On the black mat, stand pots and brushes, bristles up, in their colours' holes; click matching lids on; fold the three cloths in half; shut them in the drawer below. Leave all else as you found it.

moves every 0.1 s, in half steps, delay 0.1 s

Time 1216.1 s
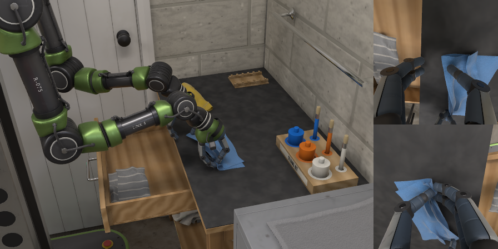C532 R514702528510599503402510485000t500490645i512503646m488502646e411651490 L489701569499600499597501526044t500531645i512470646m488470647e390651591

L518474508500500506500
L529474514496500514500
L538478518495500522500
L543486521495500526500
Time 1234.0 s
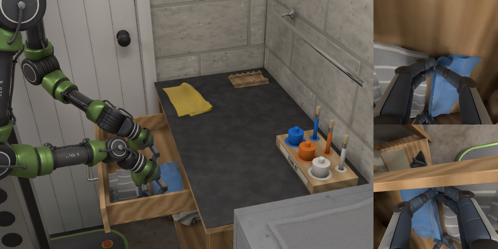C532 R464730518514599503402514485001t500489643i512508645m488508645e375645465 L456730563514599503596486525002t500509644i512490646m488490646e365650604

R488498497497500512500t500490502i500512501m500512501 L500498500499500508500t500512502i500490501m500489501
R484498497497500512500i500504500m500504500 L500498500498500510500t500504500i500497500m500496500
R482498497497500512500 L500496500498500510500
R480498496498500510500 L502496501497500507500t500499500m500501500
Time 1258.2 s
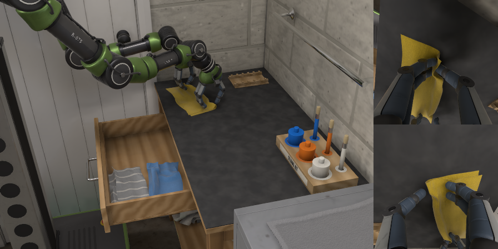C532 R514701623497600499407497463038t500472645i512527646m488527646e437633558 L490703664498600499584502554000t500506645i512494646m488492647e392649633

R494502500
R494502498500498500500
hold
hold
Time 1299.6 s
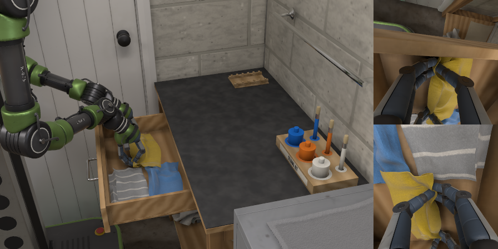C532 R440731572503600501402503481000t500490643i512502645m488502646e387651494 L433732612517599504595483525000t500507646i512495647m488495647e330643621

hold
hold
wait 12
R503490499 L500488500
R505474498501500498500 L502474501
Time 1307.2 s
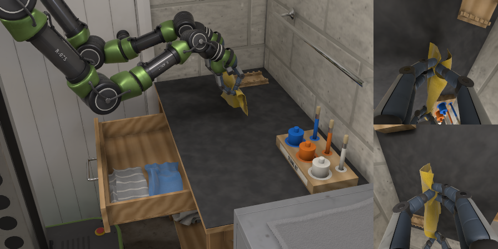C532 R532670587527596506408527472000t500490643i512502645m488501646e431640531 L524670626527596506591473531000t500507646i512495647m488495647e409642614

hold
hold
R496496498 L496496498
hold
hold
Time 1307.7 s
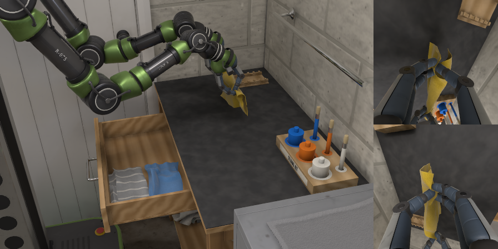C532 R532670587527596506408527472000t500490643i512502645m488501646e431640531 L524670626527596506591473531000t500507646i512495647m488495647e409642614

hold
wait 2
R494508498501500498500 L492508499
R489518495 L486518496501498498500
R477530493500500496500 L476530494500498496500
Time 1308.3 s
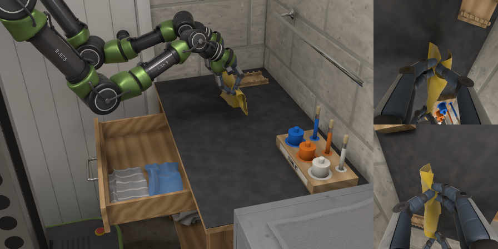C532 R532671587527596506408528472000t500490643i512502645m488501646e430640531 L524671626527596506591473531000t500507646i512495647m488495647e408642614

R470536489 L468536493
R463540489500500496500 L462538493500500496500
R461540490 L460538492
R458540491501500498500 L458538491501500498500
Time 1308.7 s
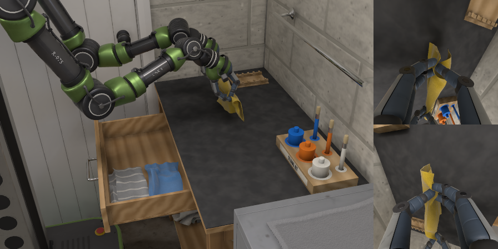C532 R528676585529596506409529472000t500490643i512502645m488501646e425643528 L519676625529596506590471532000t500507646i512495647m488495647e402645614

R457538488501500498500 L457538488501500498500
R455536488 L455538488501500498500
R455536488 L455536488
R455536489 L455534489
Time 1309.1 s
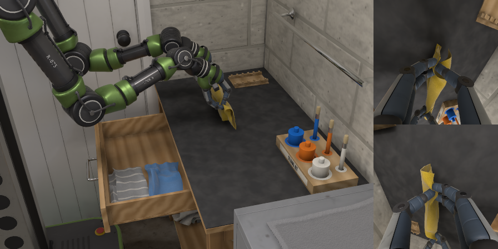C532 R520684584530595506409531472000t500490643i512502645m488501646e417647524 L512684623530595507590469532000t500507646i512495647m488495647e392648613

R455534489 L455534489
R455534489 L455534489
R453534489 L455534489
R453532489 L453532489
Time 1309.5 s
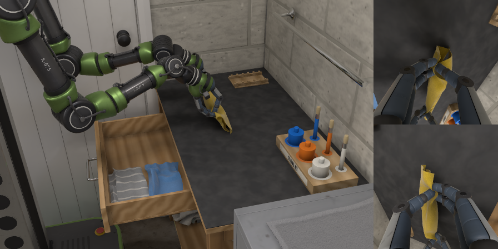C532 R513690582530595506409531472000t500490643i512502645m488501646e411649520 L504690622530595507590469532000t500507646i512495647m488495647e384650613

R451530488 L453530489499500502500
R451530488499500502500 L451528488
R451528488498500504500 L451528488500500504500
R455524489 L453524489
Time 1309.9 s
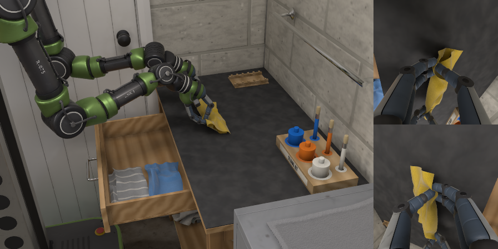C532 R504695580530595506409530472000t500490643i512502645m488501646e405650516 L496695620529595507590470532000t500507646i512495647m488495647e376651613

R459520489500500504500 L458522491498500504500
R469516491 L468514493
R476510494 L478510495499500502500
R484506496 L484506496
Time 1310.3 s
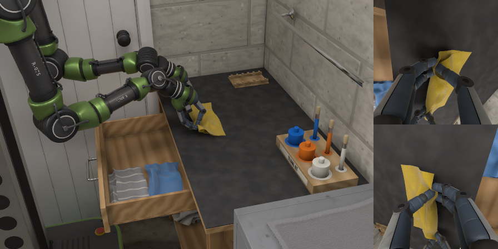C532 R498699578528596506408528472000t500490643i512502645m488501646e401651513 L489699618528596506591472532000t500507646i512495647m488495647e372651613

R490504498
L493502497
L496500498
hold
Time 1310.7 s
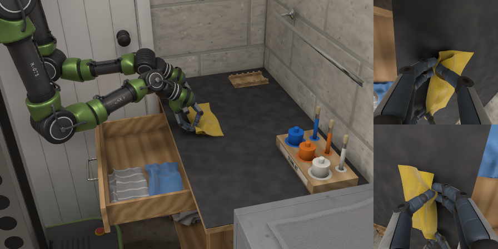C532 R497700578527596506408528472000t500490643i512502645m488501646e400651512 L488699618527596506591472532000t500507646i512495647m488495647e371651613

hold
L496500498t500470481i500524487
L494500498t500481488i500514492m500512493
L492500499500500506500t500504497i500493498m500493499
L490500498497500512500t500520499i500481499m500479500
L490500498496498516500t500523500i500477500m500477501
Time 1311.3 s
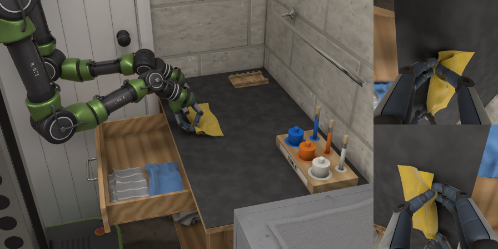C532 R496700578527596506408528472000t500490643i512502645m488501646e400651512 L487700618525597506591474532000t500508644i512492646m488492646e371651613

L488500497494498519500t500520501m500481501
L486498496495498522500t500509500i500491500m500492500
L484494496494500524500t500502500
L484490496494500524500
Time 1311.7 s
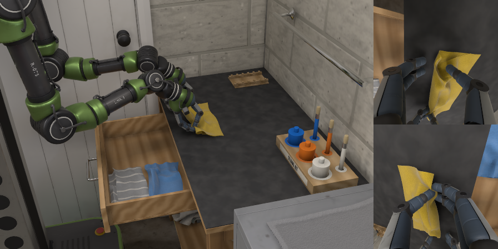C532 R497700578527596506408528472000t500490643i512502645m488501646e400651512 L485700617514599503593485533041t500530645i512472646m488472647e375651613

L486486498494498524500
L495476502494498524500
L504470506494498524500
L523468512494498524500
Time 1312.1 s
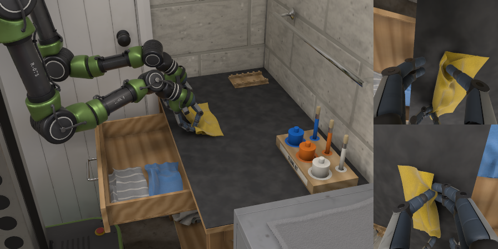C532 R496700578527596506408528472000t500490643i512502645m488501646e400651512 L483698617502600500594498534040t500529645i512472646m488472647e379651613

L537474516496498524500
L549484518496498524500
L552496520495500522500
L549508518496500516500
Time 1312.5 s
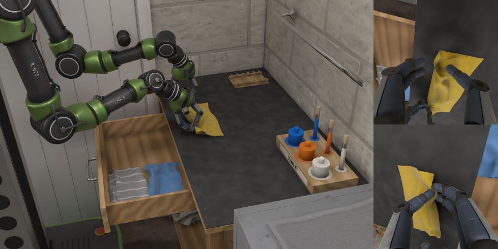C532 R497700578527596506408528472000t500490643i512502645m488501646e400651512 L489694620486599497593514535040t500529645i512472646m488472647e397647614

L541516517
L526520511
L515522506
L506518500
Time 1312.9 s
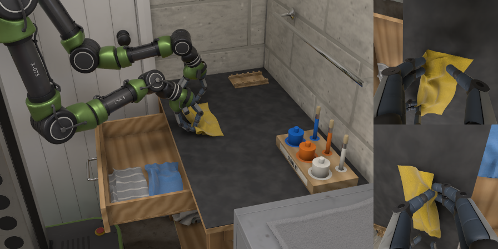C532 R497700578527596506408528472000t500490643i512502645m488501646e400651512 L496697622481598495592520535040t500529645i512472646m488472647e404644615

L503510499
L501504498
hold
hold
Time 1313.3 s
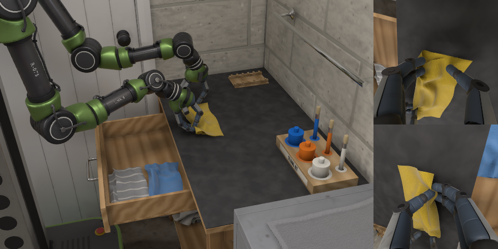C532 R496700578527596506408528472000t500490643i512502645m488501646e400651512 L497699623481598496592519535040t500529645i512472646m488472647e405644615

hold
L497504501
L496508500
L496512500
L496510498
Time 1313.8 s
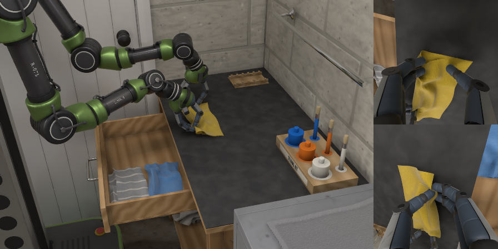C532 R497700578527596506408528472000t500490643i512502645m488501646e400651512 L496700623481598496592519535040t500529645i512472646m488472647e404644615

L498508499
hold
hold
hold
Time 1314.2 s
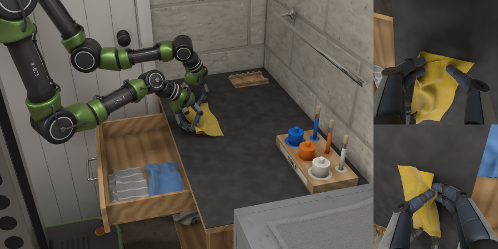C532 R497700578527596506408528472000t500490643i512502645m488501646e400651512 L496701623481598496592519535040t500529645i512472646m488472647e404644615

hold
L498500499
L498502499
hold
L498500499
L500500500
L504500500
L508500501
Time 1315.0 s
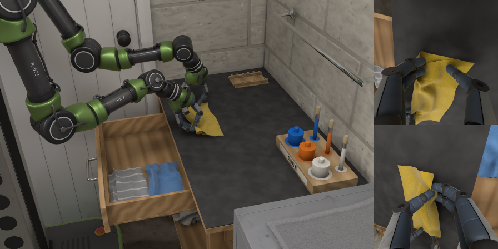C532 R496700578527596506408528472000t500490643i512502645m488501646e400651512 L497702623481598496592519535039t500528645i512472646m488472647e404644615

L510498502t500501501
L511500505
L513500505
L516500504
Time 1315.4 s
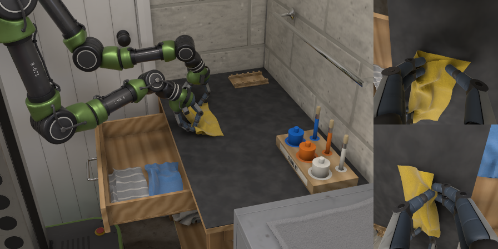C532 R497700578527596506408528472000t500490643i512502645m488501646e400651512 L499702623481598496592519535038t500527645i512472646m488472647e407643615

L517500505t500503501
L517500505
L516500504t500504500
L516500504t500504500
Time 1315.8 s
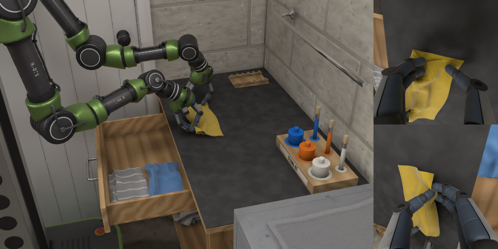C532 R496700578527596506408528472000t500490643i512502645m488501646e400651512 L501702624481598496592519535038t500527646i512472646m488472647e409642615

L516500504
L515500506t500504501
L513500505
L513500505t500504501
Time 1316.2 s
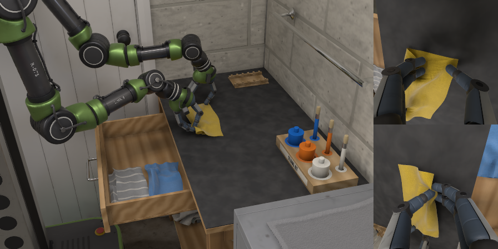C532 R496700578527596506408528472000t500490643i512502645m488501646e400651512 L505702625481598496592519535039t500529645i512472646m488472647e413640616

L512500503
L507500503
hold
hold
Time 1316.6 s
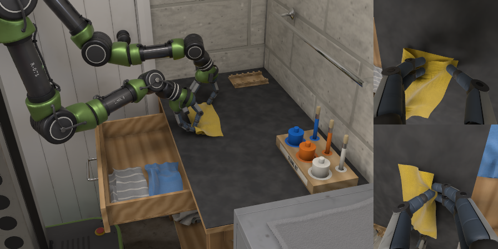C532 R497700578527596506408528472000t500490643i512502645m488501646e400651512 L506702626481598496592519535041t500530646i512472646m488472647e414639616

hold
L498490499t500495500i500505500m500505500
L496478498
L485468494502502494500t500494500m500505500
L472462490503504488500t500494498i500503499m500504499
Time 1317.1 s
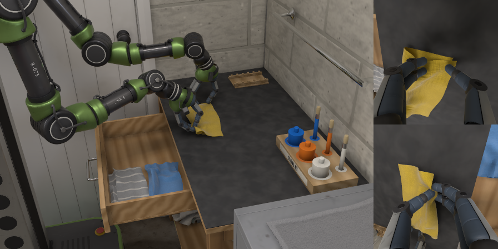C532 R497700578527596506408528472000t500490643i512502645m488501646e400651512 L506699625482598496592518535032t500526646i512476646m488476647e413640616

L456468486503506484500t500485495i500511497m500511497
L449474483504506480500t500496499i500502500m500503500
L444486478505506478500t500492498i500506499m500506499
L444494479506506476500t500507503i500496502m500495502
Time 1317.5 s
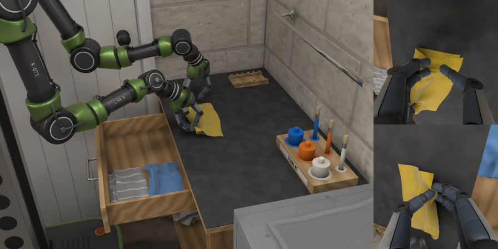C532 R496700578527596506408528472000t500490643i512502645m488501646e400651512 L500695623491600498594509532018t500517643i512482645m488482645e404644615

L448506480505506478500m500496501
L452516484503504482500
L468528489503502488500
L481534494
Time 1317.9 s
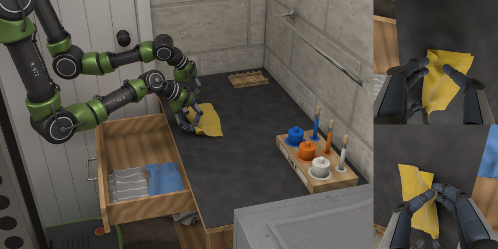C532 R496700578527596506408528472000t500490643i512502645m488501646e400651512 L491696620504600501595496529026t500522646i512479647m488479646e388649613

L493532497
L498524499
L498516499
L498510499
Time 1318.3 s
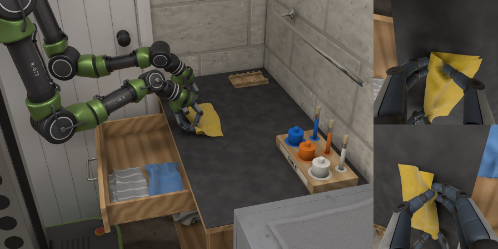C532 R497700578527596506408528472000t500490643i512502645m488501646e400651512 L490701620505600502595495529027t500523646i512479647m488478647e384650613

hold
hold
hold
L496500498501502492500
L495500496502502486500
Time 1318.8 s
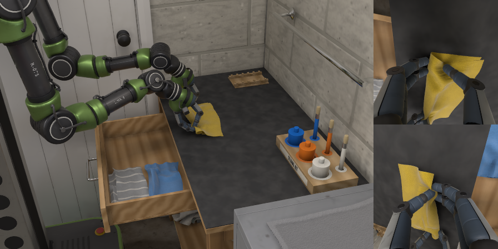C532 R496700578527596506408528472000t500490643i512502645m488501646e400651512 L490702620505600502595495529027t500523646i512479647m488478647e384650613

L493500495503502482500
L496500494502500486500
L497500497502500490500
hold
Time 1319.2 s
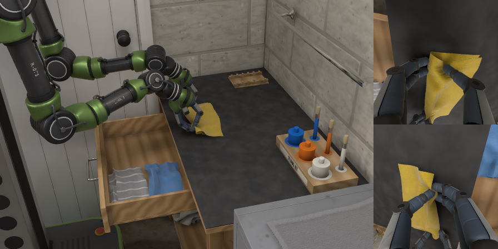C532 R496700578527596506408528472000t500490643i512502645m488501646e400651512 L490703619514599503595486528027t500523646i512479647m488478647e379651613

hold
hold
hold
Lt500494500i500505500m500505500
hold
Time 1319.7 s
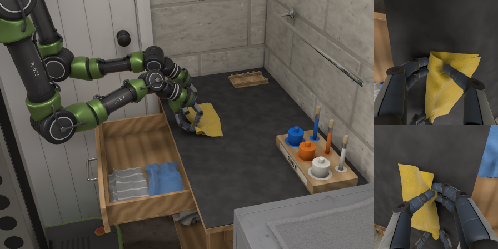C532 R497700578527596506408528472000t500490643i512502645m488501646e400651512 L490703619515599503595484528026t500522646i512479647m488479647e378651613

Lt500494500i500505500m500505500
Lt500494500i500505500m500505500
L500500500t500494500i500505500m500505500
Lt500494500i500505500m500505500
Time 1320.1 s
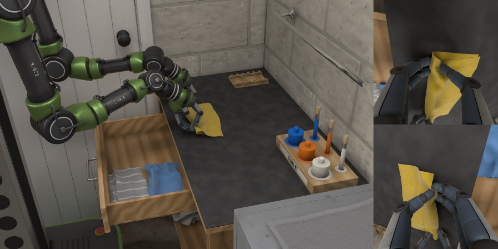C532 R497700578527596506408528472000t500490643i512502645m488501646e400651512 L490703619515599503595484528012t500514646i512485647m488485647e378651613

L500502500t500494500i500505500m500505500
Lt500494500i500506500m500505500
L498502499t500494500i500506500m500505500
Lt500494500i500506500m500506500
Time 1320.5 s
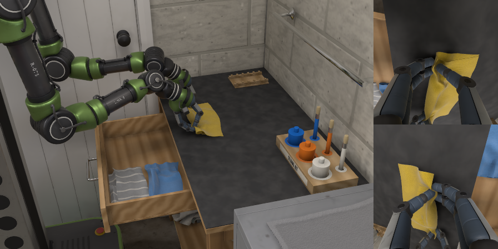C532 R496700578527596506408528472000t500490643i512502645m488501646e400651512 L490703619515599503595484528002t500508646i512490647m488489647e378651613

Lt500493499i500506499m500506499
Lt500497499i500507499m500507499
Li500508499m500508499
Lm500503499
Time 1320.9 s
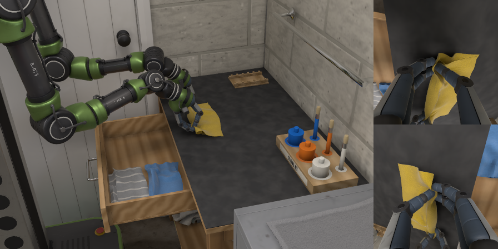C532 R496700578527596506408528472000t500490643i512502645m488501646e400651512 L490703619515599503595484528000t500508647i512492648m488492648e378651613

L500502500t500495498i500504498m500504498
Lt500483492i500511494m500512494
L500500500t500474485i500519490m500520490
R498498499 Lt500468479i500524486m500525486
L498500499t500469480i500524487m500525487
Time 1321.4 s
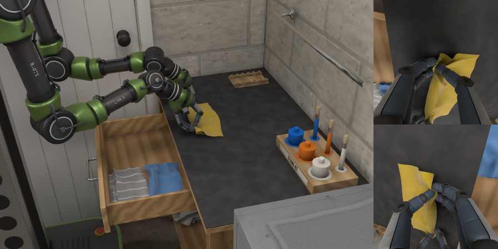C532 R497700578527596506408528472000t500490643i512502645m488501646e400651512 L490703619515599503595484528000t500507647i512493647m488493647e378651613

hold
L500500500t500471482
hold
L502502501
hold
L502500501
hold
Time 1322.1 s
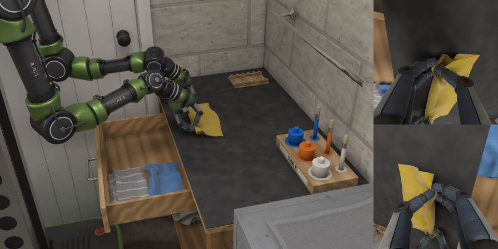C532 R496700578527596506408528472000t500490643i512502645m488501646e400651512 L490703619515599503595484528000t500505645i512494647m488493647e379651613

hold
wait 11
R489500500 L489496500499500497500
R478500501 L478492500500500494500
R464500502499500502500 L465486500501498492500
